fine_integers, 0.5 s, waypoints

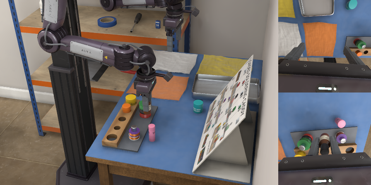R 348 -200 898, 0 0 -100, 8 -100 0, 28. L 360 108 1023, 0 0 -100, 0 -100 0, 110. Base. Camera 809 -1360 1755, -33 78 -54, 93 37 -4
34804,-20000,89809,-31383,-1234,-19,2793,35972,10752,102343,-31415,-2,37,11000,0,0,0

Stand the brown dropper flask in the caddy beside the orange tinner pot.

24828,-20068,89189,-31371,-1255,-9,2529,35972,10752,102348,-31416,-1,32,11000,-6,-10,2
